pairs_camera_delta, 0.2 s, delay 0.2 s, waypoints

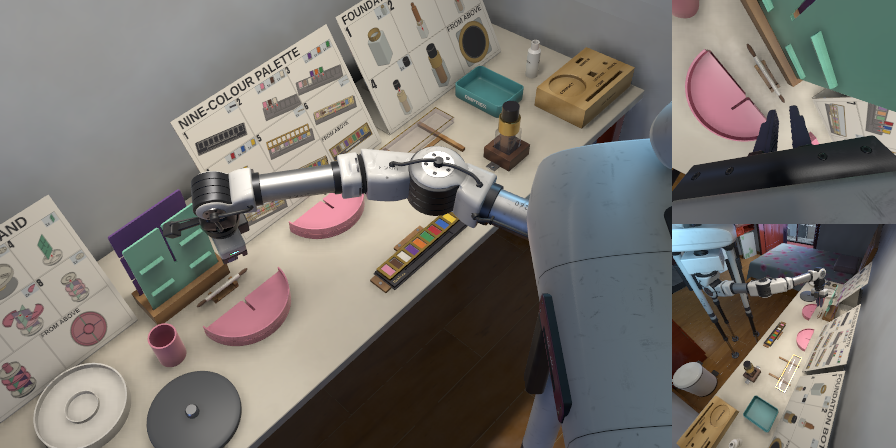R -204 51 1323, -2 43 90, -45 -81 38, 17. Base. Camera 1909, -11 -65 -75

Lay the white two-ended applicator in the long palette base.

position x=-20 y=+43 z=+35 rotation rx=+3.8 ry=-12.7 rz=-9.3 | base forward=+0 left=-1 turn_left=+0.0
